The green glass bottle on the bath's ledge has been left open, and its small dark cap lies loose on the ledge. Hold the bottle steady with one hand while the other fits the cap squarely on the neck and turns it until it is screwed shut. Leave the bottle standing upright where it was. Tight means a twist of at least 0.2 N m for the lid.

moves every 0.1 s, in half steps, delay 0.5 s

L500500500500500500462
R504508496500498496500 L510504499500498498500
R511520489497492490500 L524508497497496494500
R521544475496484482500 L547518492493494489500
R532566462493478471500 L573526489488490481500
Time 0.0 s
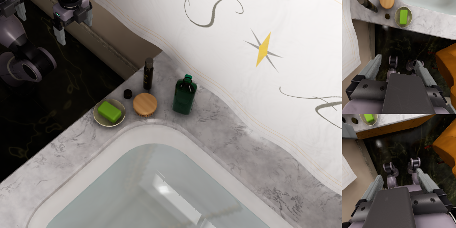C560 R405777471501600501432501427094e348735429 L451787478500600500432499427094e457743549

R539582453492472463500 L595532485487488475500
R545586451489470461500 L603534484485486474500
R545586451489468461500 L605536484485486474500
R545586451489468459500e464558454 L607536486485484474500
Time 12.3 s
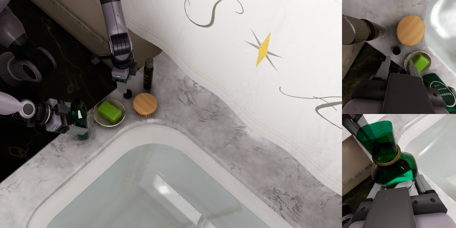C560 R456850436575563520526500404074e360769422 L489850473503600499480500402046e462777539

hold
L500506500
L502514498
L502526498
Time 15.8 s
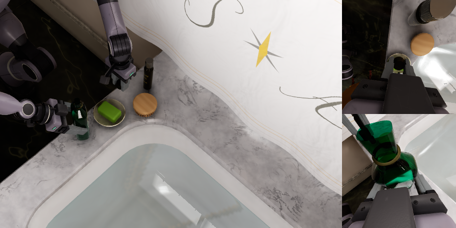C560 R456850436575563520526500404074e360769422 L484839467500600500586500448029e459770533

L479448478500400500500
L479450476500400500500
L475458475500398500500
L470466469500398500500e470476471
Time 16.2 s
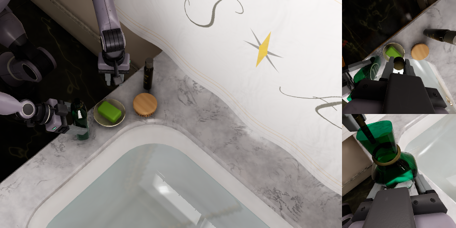C560 R456850436575563520526500404074e360769422 L479828463500600500598500519029e457763530

L464478464500400500500
L459484458500400498500
L457490459500400498500
L459490458498400500500
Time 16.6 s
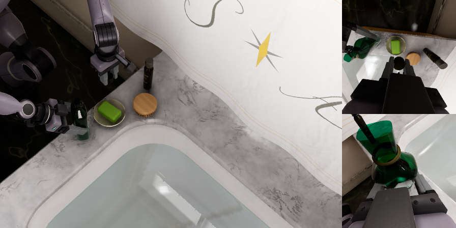C560 R456850436575563520526500404074e360769422 L475818458500600500561500579029e452758526

L459490458498398500500
L459494458500400500500
L459502460500404500500
L464510464500410500500
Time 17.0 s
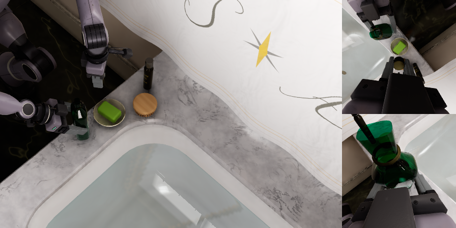C560 R456850436575563520526500404074e360769422 L468813452500600500502500600029e447755520

L475512475500430500500
L484510484500456500500
L493506493498478500500
hold
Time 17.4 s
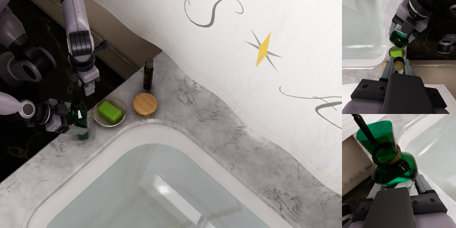C560 R456850436575563520526500404074e360769422 L458811442500600500428500570029e436757510

hold
hold
hold
hold
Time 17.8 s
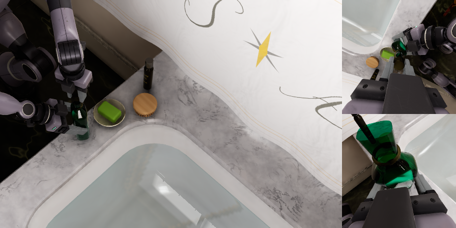C560 R456850436575563520526500404074e360769422 L453813437500600500405500533029e432761506

hold
L502502498498500498500
L504506498490500497500
L504510500483500496500
L502510500481500496500
L498510500485500496500e532482535
L498510500490500497500
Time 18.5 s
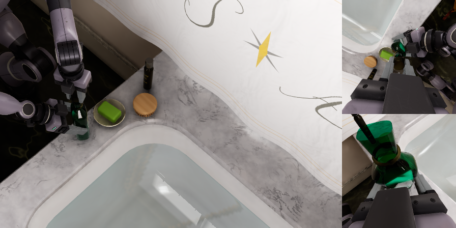C560 R456850436575563520526500404074e360769422 L453813437500600499405500531029e432760506

L500510500494500499500
L502508496
L503506494502500500500
L501506494508500501500
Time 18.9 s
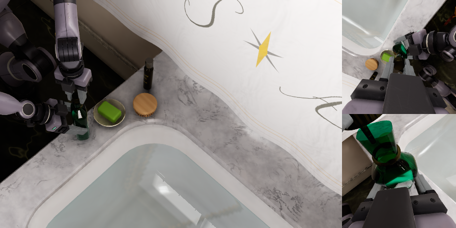C560 R456850436575563520526500404074e360769422 L454815437503599490405506531029e439754513

L502506496512500503500
L502508498515500504500
L500508500515500504500
L500510502512500503500
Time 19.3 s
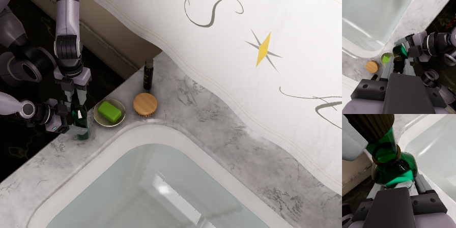C560 R456850436575563520526500403074e360769422 L454817437504599485405509530029e442754516

L498512502510500503500
L500512500
L500510500
L500506500
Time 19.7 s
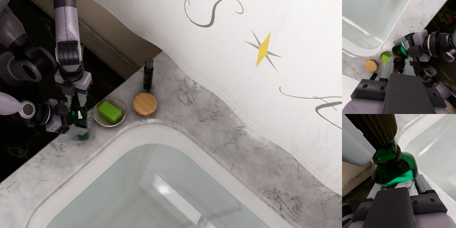C560 R456850436575563521526501403074e360769422 L454818436501600494405503531029e436761508

hold
hold
L500502500500508500500
L500504500500532500500
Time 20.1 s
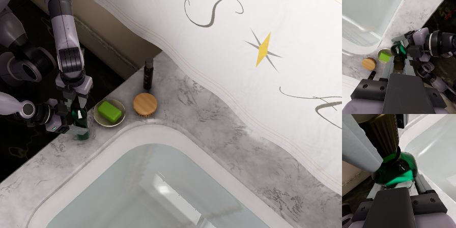C560 R456850436575563520526500403074e360769422 L454820436500600500405500531029e432765505

L502504500500558500500
L502506500500580500500
R500502500 L502506500500592500500
L502504500502596500500
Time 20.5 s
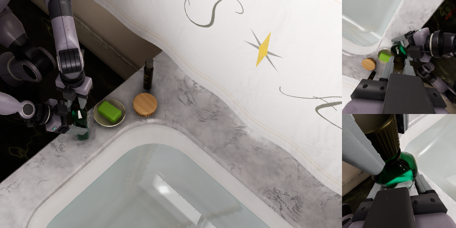C560 R456850436575563520526500403074e360769422 L454821436500600500405500532029e433765505

L502504500502596500500
L500506500500596500500
L502506502500598500500
L502506502502598500500
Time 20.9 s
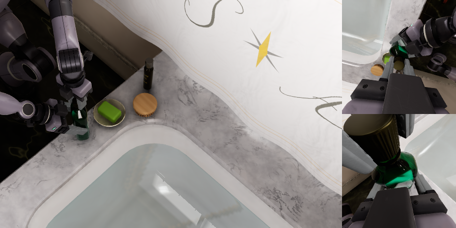C560 R456850436575563520526500403074e360769422 L454821436500600500423500564029e433765505

L502504500502596500500
L502506500502596500500
L502506502502598498500
L500506502502598498500
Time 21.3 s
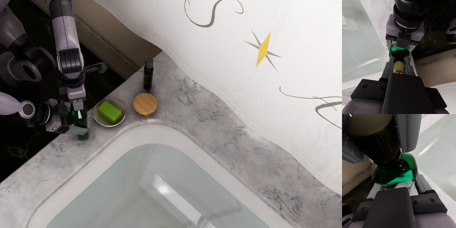C560 R456850436575563520526500403074e360769422 L454821436500600499481501598029e434765506

L502504502502596500500
L502504502502596500500
L502504502502598498500
L502506502502598498500
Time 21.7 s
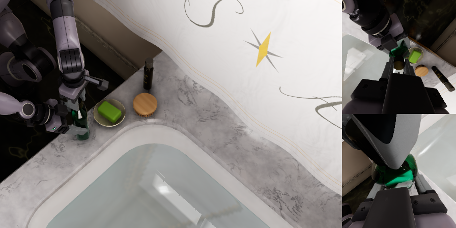C560 R456850436575563520526500403074e360769422 L454821436499600499556501583029e434766506

L502506500502596500500
L502506500502596500500
L502506500500596498500
L502506502500596498500
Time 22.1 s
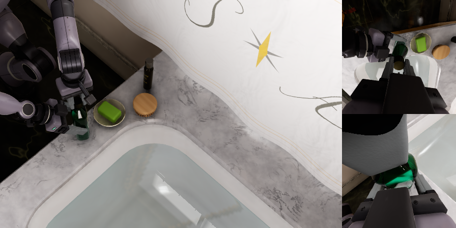C560 R456850436575563520526500403074e360770422 L454821436499600499596501527029e434767506

L502504500502596498500
L502504500502596498500
L502504500500596500500
L502504500500596500500
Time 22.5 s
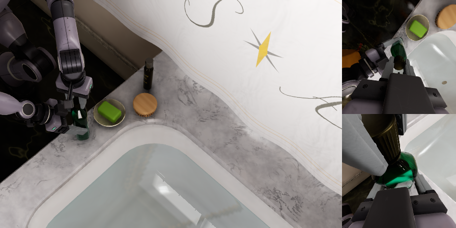C560 R456850436575563520526500403074e360770422 L453821436499600500591501459029e434767506

L502506500500594500500
L502504500500586500500
L502504500500576500500
L502506500500564500500
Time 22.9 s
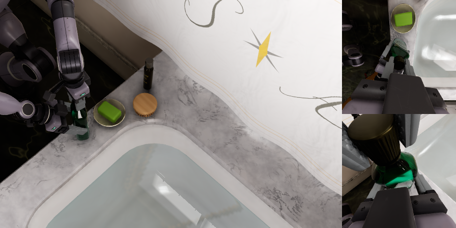C560 R456850436575563520526500403074e360770422 L453821436500600500543500410029e435768506

L500506500502556500500
L500506502502548500500
L500506502502542500500
L500506502502536500500
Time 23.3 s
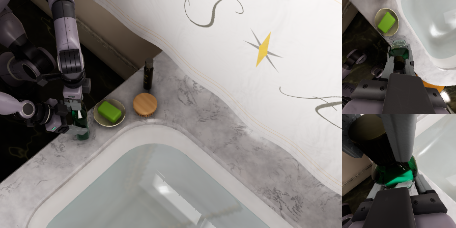C560 R456850436575563520526500403074e360770422 L454821436500600500481500402029e435768506

L498506502502528500500
hold
L500504502502506502500
hold
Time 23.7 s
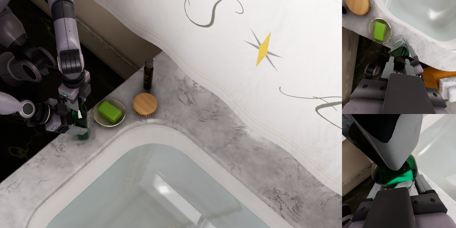C560 R456850436575563519525500403074e360770422 L454821436500600499447499415029e435769506

hold
hold
R500502500500498500520 L500504502500502500518
hold
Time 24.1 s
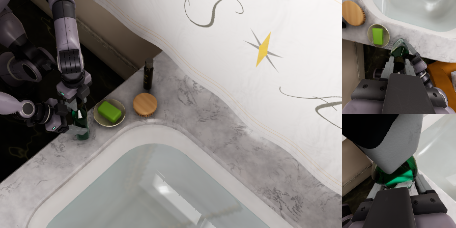C560 R456850436575563519525500403074e360770422 L454821436501600499435500424029e435769506

hold
hold
L498504500
R500498500
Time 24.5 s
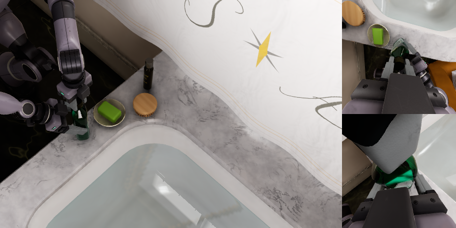C560 R456850436575563519525500403074e360770422 L454821436500600499435500424029e435769506

R500498500 L500500500
hold
L500500500500502498500
R498500500 L500500498495506493500
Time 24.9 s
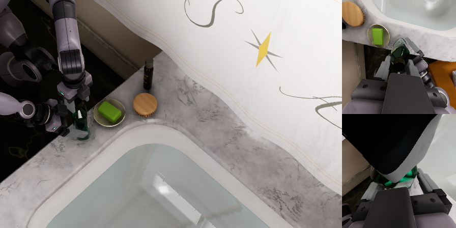C560 R456850436575563520526500403094e360770422 L454822436500600500434500425047e435769506

R490500497 L504500498488512487500
R475498493 L504498498480520480500
R458498489 L504498498473524477500
R444498484 L502498498469528475500
R433498482 L502500496469528475500
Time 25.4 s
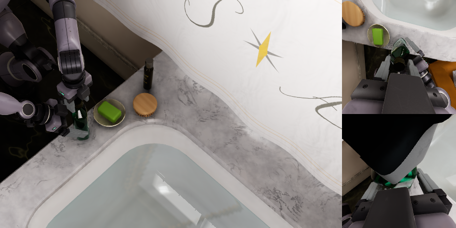C560 R456850436575563520526500403094e360769422 L454822436501600499433500426047e437768507

R433496482 L500500496467530478500
R440496485 L500502496465530480500
R457498491 L502502496463528480500
R473500495 L499502494464528482500
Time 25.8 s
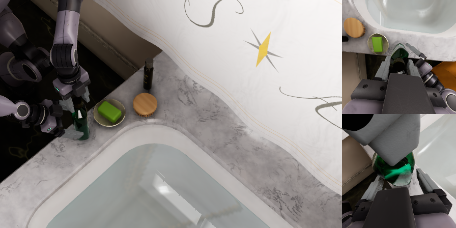C560 R450850434575563520526500403094e351770415 L455822436514597483423500436047e448763519

R490500497 L500502496466528486500
L500502498468526488500
L500502498477518491500
L500502498485510496460
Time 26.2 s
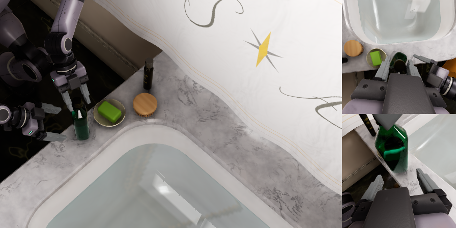C560 R437849431575563520526499403094e338771407 L455822435523587456411500453047e456761530

L500500498494504499460
R500500500 L500500500498502498460
L500500500
hold
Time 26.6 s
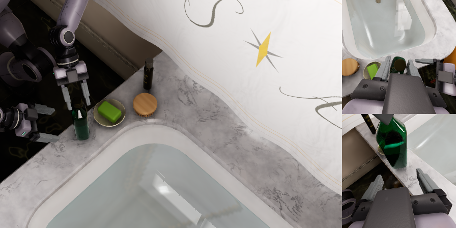C560 R434849430575563520526499403094e337771407 L454822435520571432404500471047e461764539

L502500500500500500490
L502500500500500500490
L500500500500500500490
L500500500
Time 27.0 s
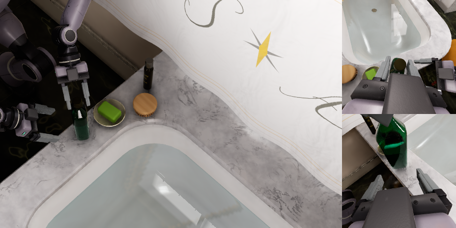C560 R434849430575563520526500403094e337771407 L454823434519567428403500474043e462765540

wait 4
L500490500
L500476500
L500450500500500500500
L502434500500498500500
L517434504500494500500
L535446510500490500500
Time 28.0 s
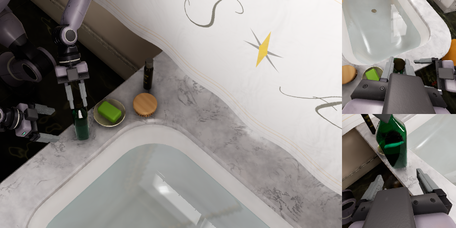C560 R434849430575563520526500403094e337771407 L454822434519567428403500475029e462765540

L565466519498480500500
L586482526498472500500e505490522
L600494531500468498500e504494518
L604496532500468498500
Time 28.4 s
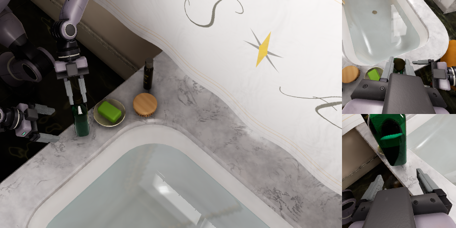C560 R434849430575563520526500403094e337771407 L455813435520568429404500474029e461759542

L606498532500468498500
L605498534500466500500
L602498532500466500500
L603498534500466500500
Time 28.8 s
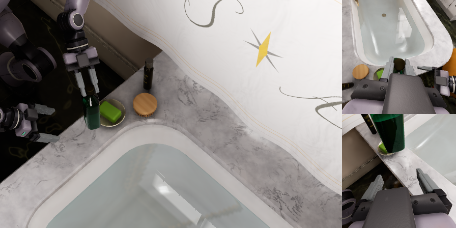C560 R435849430575563520526500403094e337771407 L469807439530567433409500459029e462757546

L603498534500466498500
L601496535500468498500
L601496535500468498500
L601498535500468500500
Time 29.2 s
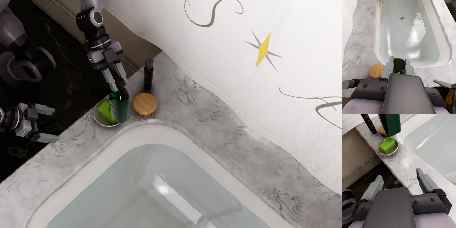C560 R434849430575563520526500403094e337771407 L491807445546567442421500438029e463758548

L601496535500466500500
L599498535500466498500
L586506530500472498500
L567518522500478498500
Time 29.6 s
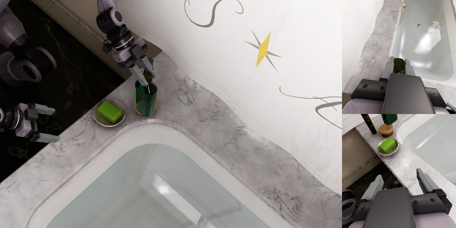C560 R434849430575563520526500403094e337771407 L511807451557567453436501423029e463760547

L540536513500486498500
L517550506
L504552502500498500500
L502544500
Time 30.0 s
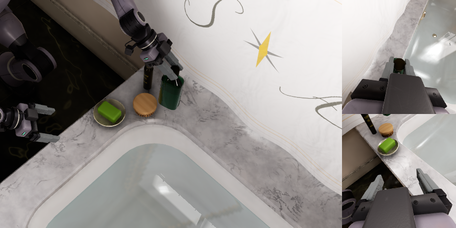C560 R435849430575563520526500403094e337771407 L535807459568567470459501409029e460767536

L498528498
L498516500
L500508500
L500504500
